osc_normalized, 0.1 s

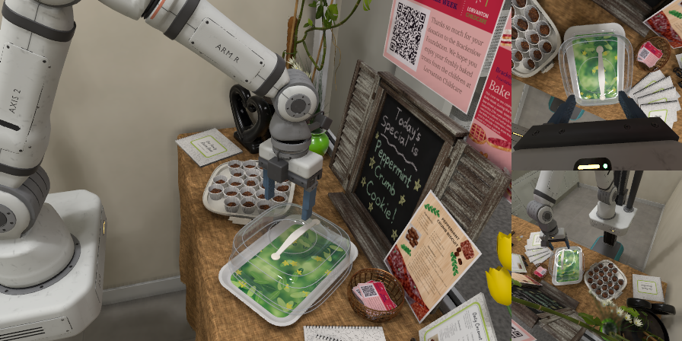R 548 -58 194, 0 0 -100, 56 -83 1, 80. Camera 341 -633 702, 20 79 -58, 97 -24 0

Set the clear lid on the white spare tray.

[-0.037, 0.004, 0.035, 0.000, 0.000, 0.000, -0.46]
